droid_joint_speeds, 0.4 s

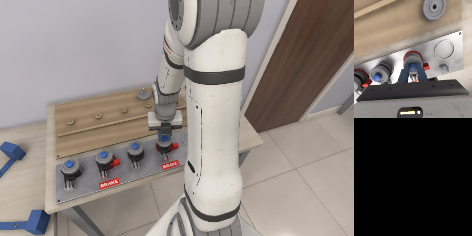R joints 31 18 138 -1 25 10, 354 -179 951, -1 0 -100, -66 -75 1, 21. Torso joints 553. Base. Camera 50 155 1594, 39 -52 -76, -74 -66 6

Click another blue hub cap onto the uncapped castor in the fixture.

[0.00, -0.09, 0.00, 0.00, 0.09, 0.00, 0.91, 0.000, 0.000, 0.000, 0.000]
